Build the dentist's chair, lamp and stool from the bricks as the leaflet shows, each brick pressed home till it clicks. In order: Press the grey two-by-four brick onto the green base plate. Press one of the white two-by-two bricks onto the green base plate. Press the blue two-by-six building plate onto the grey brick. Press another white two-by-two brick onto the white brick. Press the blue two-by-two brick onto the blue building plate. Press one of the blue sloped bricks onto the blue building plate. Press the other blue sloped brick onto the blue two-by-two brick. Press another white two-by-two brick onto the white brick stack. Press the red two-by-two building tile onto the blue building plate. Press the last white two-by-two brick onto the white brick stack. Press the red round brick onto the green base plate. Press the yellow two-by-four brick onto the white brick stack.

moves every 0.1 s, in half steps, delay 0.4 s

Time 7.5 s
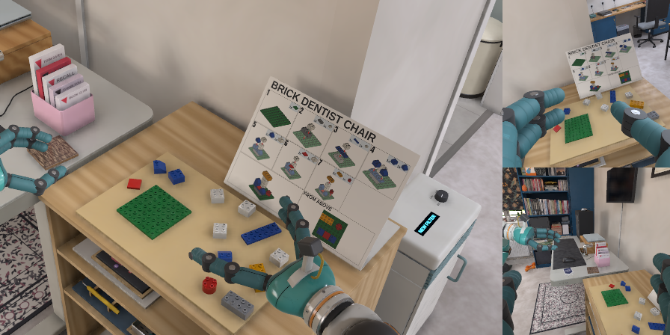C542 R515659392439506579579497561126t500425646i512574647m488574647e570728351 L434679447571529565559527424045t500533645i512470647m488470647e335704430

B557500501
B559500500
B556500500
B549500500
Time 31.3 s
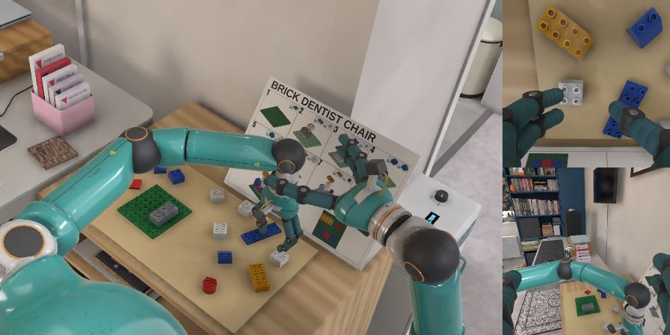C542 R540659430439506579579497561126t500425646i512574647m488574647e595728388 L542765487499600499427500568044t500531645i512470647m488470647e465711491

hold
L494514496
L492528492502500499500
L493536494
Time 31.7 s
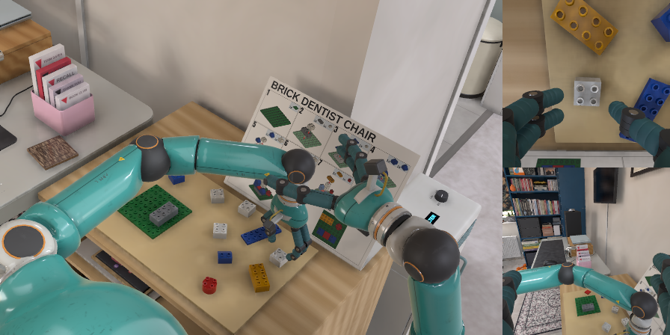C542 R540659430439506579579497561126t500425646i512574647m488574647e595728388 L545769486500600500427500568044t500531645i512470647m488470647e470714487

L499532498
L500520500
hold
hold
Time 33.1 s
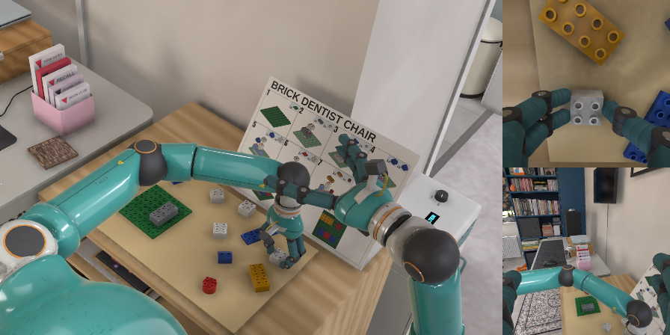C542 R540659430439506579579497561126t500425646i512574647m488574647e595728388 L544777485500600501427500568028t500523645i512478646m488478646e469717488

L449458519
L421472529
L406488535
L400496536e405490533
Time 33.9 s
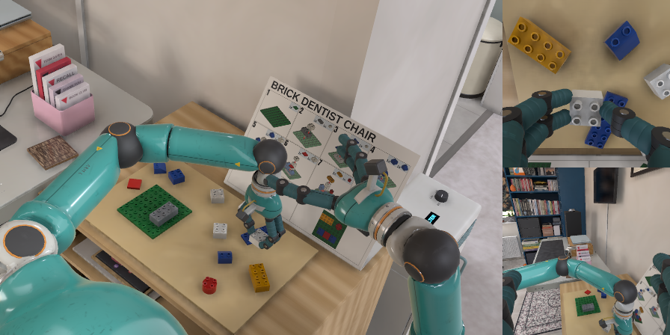C542 R540659430439506579579497561126t500425646i512574647m488574647e595728389 L529767491501600501427500568025t500521644i512479646m488479646e454712496

L400498536
L402498535
L399498538
L401498537
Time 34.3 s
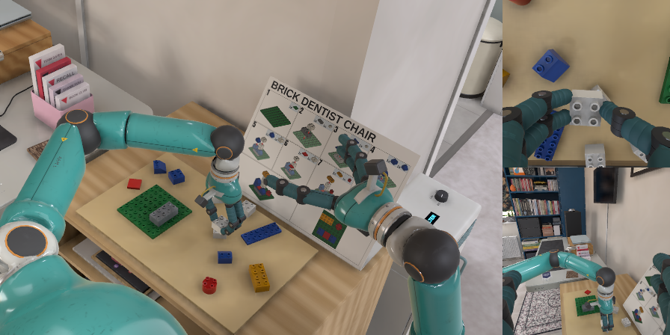C542 R540659430439506579579497561126t500425646i512574647m488574647e595728389 L504766500500600501426500568025t500521644i512479646m488479646e426710501

L401498537
L403500537
L404506536
L425518527499498503500
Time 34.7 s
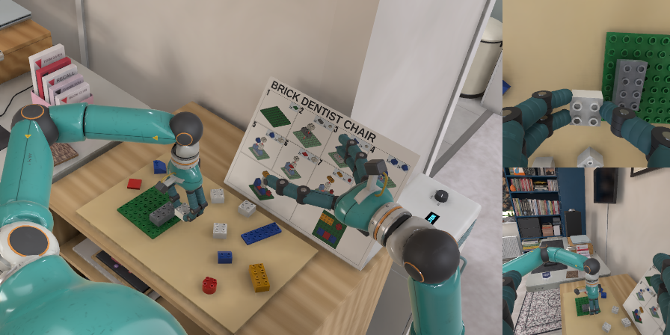C542 R540659430439506579579497561126t500425646i512574647m488574647e595728389 L485766507500600500426500568025t500521644i512479646m488479646e411708499

L459534515e475494487
L485534506
L496518502
hold
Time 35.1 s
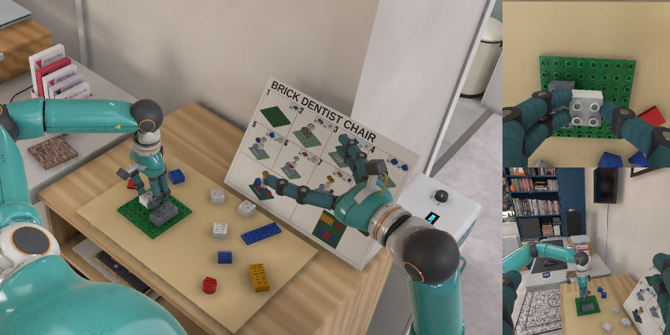C542 R540659430439506579579497561126t500425646i512574647m488574647e595728389 L462767516500600500426500567025t500521644i512479646m488479646e390705492

hold
hold
L500504500500500496500
L497510499500500494500
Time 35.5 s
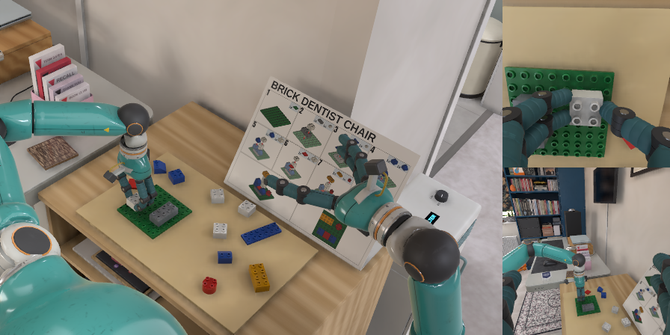C542 R540660430439506579579497561126t500425646i512574647m488574647e595728389 L458772517499600500426499567025t500521644i512479646m488479646e389705491

L497510499
L499510498
L500508500
L500508500
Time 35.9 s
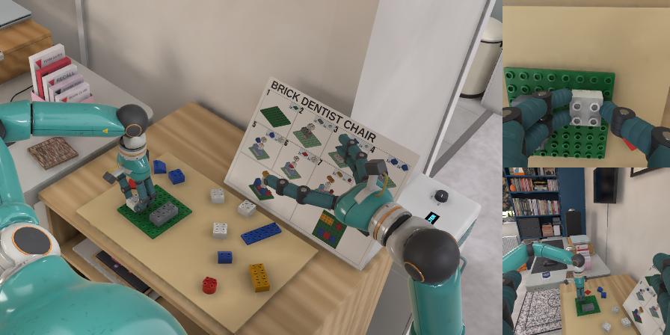C542 R540659430439506579579497561126t500425646i512574647m488574647e595728389 L458773517501600500426501567025t500521644i512479646m488479646e389705491

hold
hold
hold
L500506500
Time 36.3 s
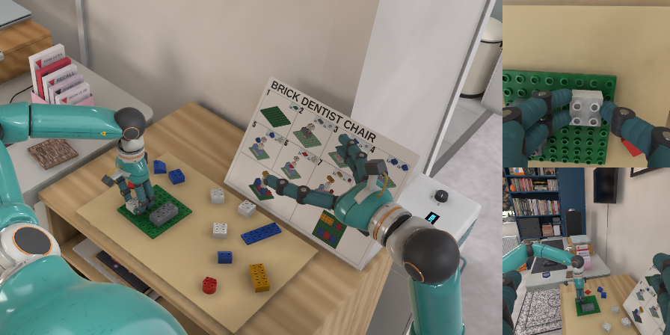C542 R540659430439506579579497561126t500425646i512574647m488574647e595728389 L458775517501600499426501567025t500521644i512479646m488479646e388705491

L500510500
L500514500
L500518500
L500522500
L499520498
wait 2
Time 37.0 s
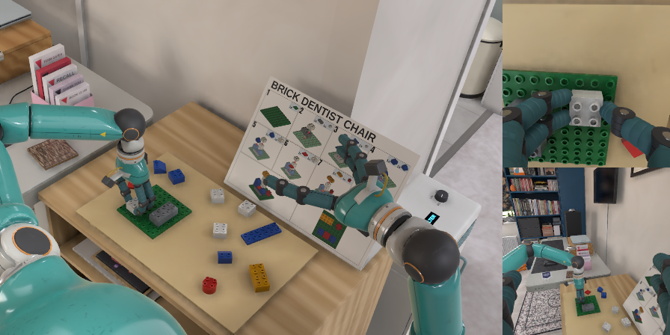C542 R540659430439506579579497561126t500425646i512574647m488574647e595728389 L458775517502600500426501567025t500521644i512479646m488479646e388705491

L500510500t500480492i500516495m500516495
L500502500t500493498i500506499m500506499
L500502500t500501500i500499500m500499500
L500502500t500502500i500498500m500498500
Lt500503500i500497500m500497500
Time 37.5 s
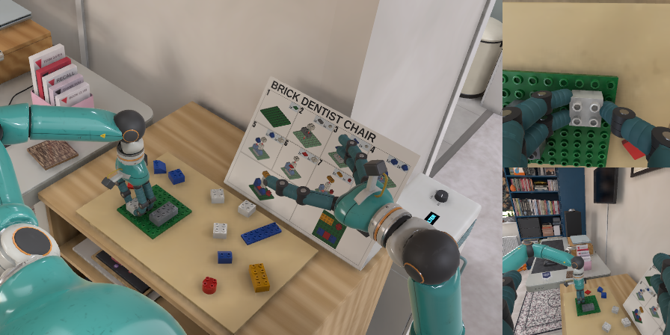C542 R540659429439506579579497561126t500425646i512574647m488574647e595728389 L458776517502600500426501567025t500521644i512479645m488479646e388706491

Lt500503500i500497500m500497500
L500500500
Lt500502500i500498500m500497500
L500494500500502500500t500503500i500498500
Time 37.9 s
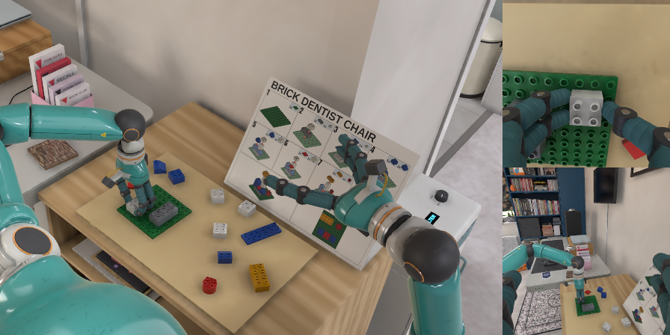C542 R540659430439506579579497561126t500425646i512574647m488574647e595728389 L458776517501600499426501567029t500523644i512477646m488477646e388706491

L504472500500506500500t500503501i500498500
L514454498500516500500m500499500
L534462494500544500500
L555484492500572500500
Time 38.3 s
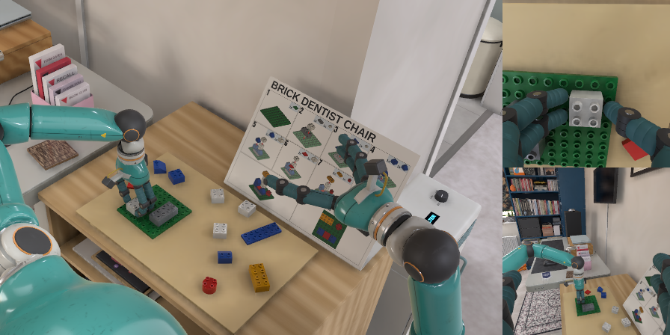C542 R540659430439506579579497561126t500425646i512574647m488574647e595728389 L458776517501600499426501567036t500527644i512474646m488473646e388705491

L566502492502582499500
L565508490502582499500e553514523
L553502491502568499500m500499500
L537494495502550499500
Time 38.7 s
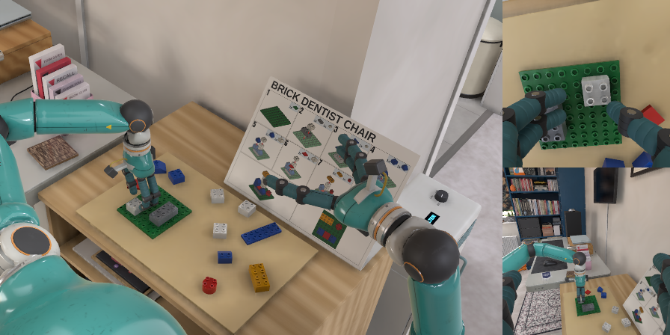C542 R540659430439506579579497561126t500425646i512574647m488574647e595728389 L463768516501600499444501583040t500529645i512472646m488472646e391705492

L519494499500528500500
hold
hold
hold
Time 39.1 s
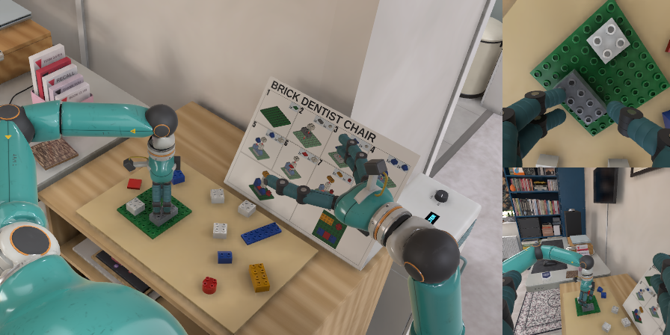C542 R540659430439506579579497561126t500425646i512574647m488574647e595728389 L476769514501600499495501600040t500529645i512472646m488472646e402708497

Lt500503501i500497501m500498501
Lt500514504i500486504m500487504
Lt500530504i500470504m500475504
Lt500536501i500465501m500463500
Lt500530497i500468497m500466497
Lt500518496i500480496m500478496
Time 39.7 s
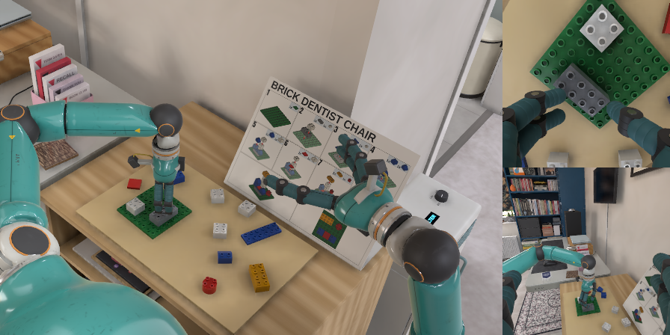C542 R540659430439506579579497561126t500425646i512574647m488574647e595728389 L477768514501600499503501600041t500530645i512472646m488471646e404708497

Lt500511496
Lt500506498
Lt500503499
hold
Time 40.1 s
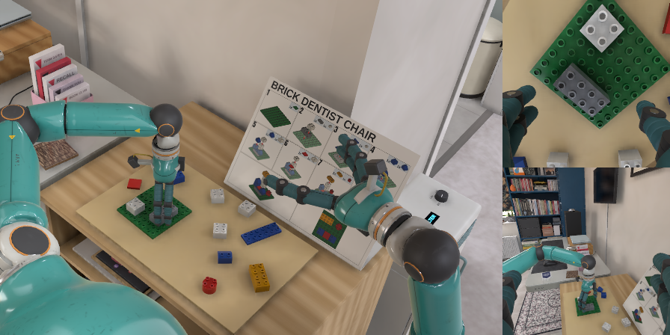C542 R540659430439506579579497561126t500425646i512574647m488574647e595728389 L477768514501600499503501600112t500565649i512436650m488436649e404708497

L508496499499510498500t500490501i500508500m500508500
L523488497501528497500t500487501i500511500m500512500
L539488494502550499500t500488500i500511500m500511500
L553494493502568499500t500491499i500510499m500510499
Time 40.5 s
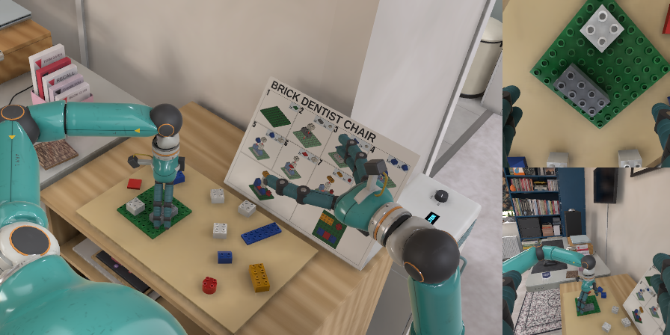C542 R540659430439506579579497561126t500425646i512574647m488574647e595728389 L477768514501600499503501600126t500576645i512427647m488426647e404708497

L562500492500576500500t500494499i500510499m500511499
L563502491502580499500t500495500i500510500m500511500
L563500491502582499500t500494500i500512500m500512500
L563500491502582499500t500493500i500512497m500513495e558502504
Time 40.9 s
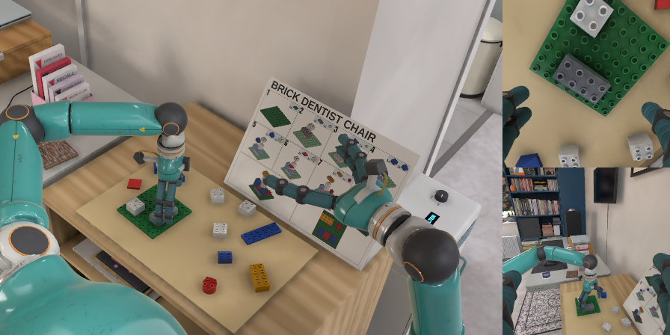C542 R540659430439506579579497561126t500425646i512574647m488574647e595728389 L483766513501600499530500595107t500563646i512438647m488439647e410709499

L562502492502580499500t500492500i500512494m500512492
L562500492502582499500t500492500i500513487m500513485
L561502490502582499500t500491497i500512486m500511488
L563500489501580497500t500491494i500509490m500504493
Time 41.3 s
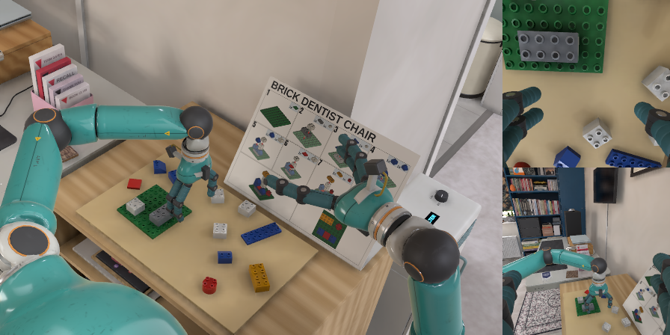C542 R540659430439506579579497561126t500425646i512574647m488574647e595728389 L497766511501600499578500562086t500556646i512451647m488452647e424712501

L563500491501580497500t500491491i500503496m500503498
L562500492502582499500t500489487i500502499m500502499
L562502492502580499500t500489491m500499500
L563502491499580498500t500493499i500505498m500503498
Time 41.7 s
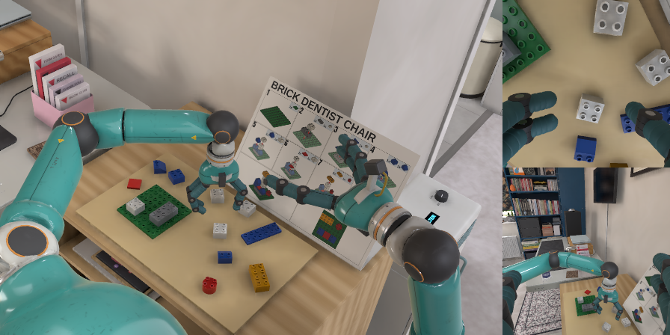C542 R540659430439506579579497561126t500425646i512574647m488574647e595728389 L510767509500600499600500506059t500545644i512469633m488469632e437713500

L562506492499578498500t500505504i500501500m500501500
L555516492502574499500t500502498
L543528493502558499500t500499495i500498501
L524538496501532497500t500495495
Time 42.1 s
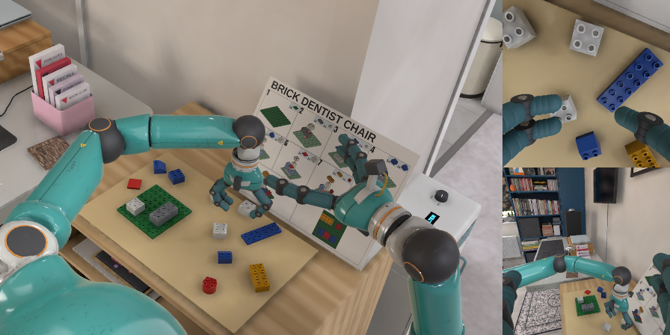C542 R540659430439506579579497561126t500425646i512574647m488574647e595728389 L522767507500600499589500455045t500533632i512471631m488470631e448713498

L508536499501512497500t500495498i500503498m500505498
Lt500490497i500509497m500510497
L500504500t500499500i500499500m500499500
L500500500500500500500t500502500m500496501
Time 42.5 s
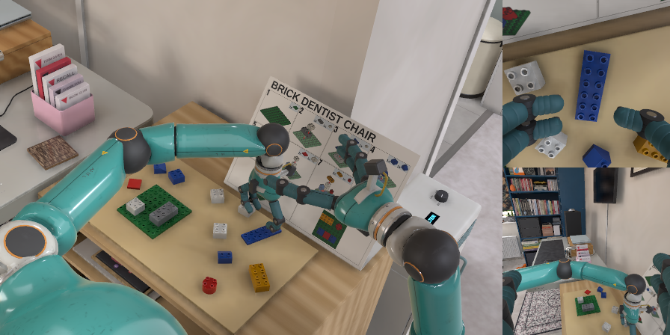C542 R540659430439506579579497561126t500425646i512574647m488574647e595728389 L534770505499600499554500416044t500533631i512472631m488471631e460715493

L500500500
hold
L500508500
L500524500503500501500
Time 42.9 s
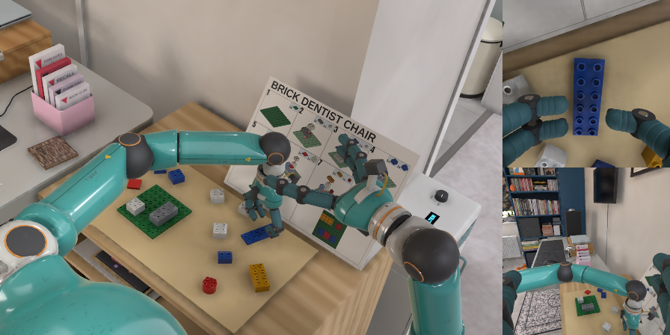C542 R540659430439506579579497561126t500425646i512574647m488574647e595728389 L535775505500600500550500413031t500525628i512477629m488477629e461717493

L498536501503500503500
L499536498
L499528498
hold
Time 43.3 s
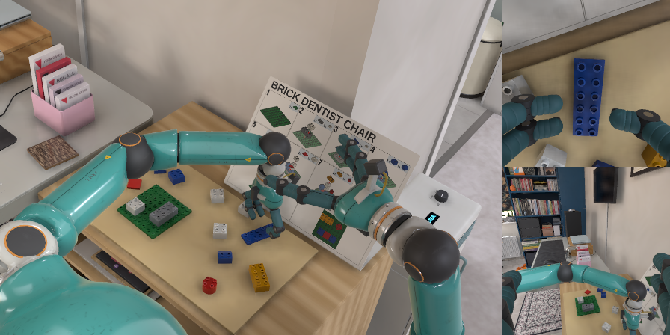C542 R540659430439506579579497561126t500425646i512574647m488574647e595728389 L535776505500600500550500413041t500529629i512472630m488472630e461719492

hold
hold
Lt500490500i500508500m500508500
Lt500488500i500512500m500512500
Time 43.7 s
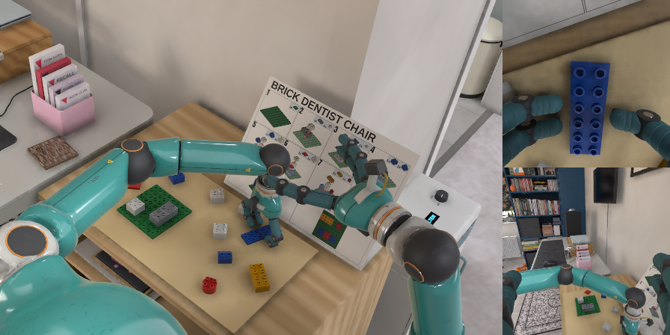C542 R540660430439506579579497561126t500425646i512574647m488574647e595728389 L535783505499600501550501413041t500530629i512472630m488472630e462721492

hold
Lt500496498i500502499m500502499
Lt500490493i500506495m500506495
L500504500t500485490i500511493m500511493
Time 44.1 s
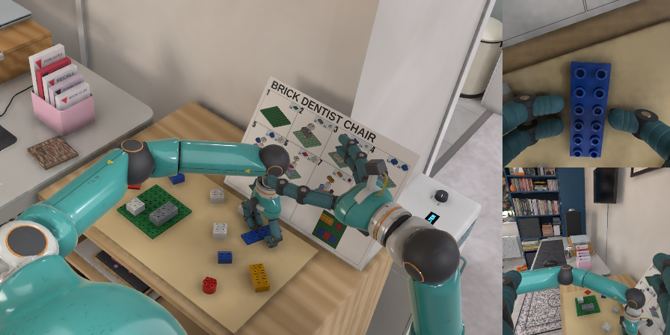C542 R540659430439506579579497561126t500425646i512574647m488574647e595728389 L535783505499600501550502413033t500525629i512475630m488475630e462721492

L501502502m500510494
L501500502t500483491i500514495m500513495
L501498502
L500496500
L500492500
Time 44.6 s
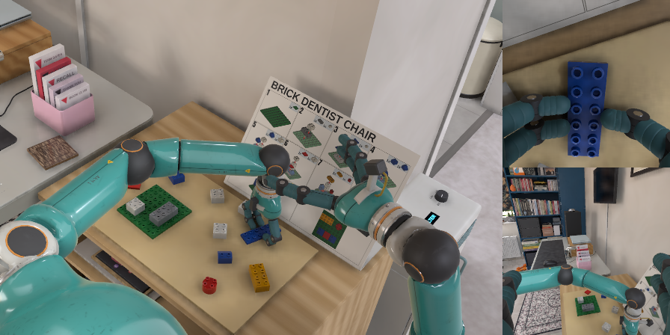C542 R540659430439506579579497561126t500425646i512574647m488574647e595728389 L535782505499600501550501413025t500521629i512478629m488478629e462721492

L500488500
L496478502
L490462502
L467460503500496500500
L431470507500488500500
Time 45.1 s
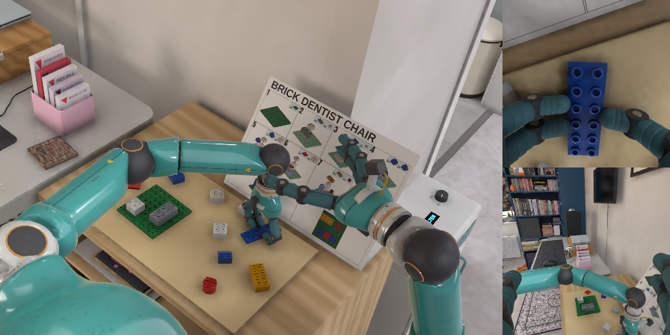C542 R540660430439506579579497561126t500425646i512574647m488574647e595728389 L535782505499600501550502413025t500521630i512478630m488478630e462721492

L405482512498484501500
L397488513498484501500
L398490510498486501500
L398490510498486501500e396482511
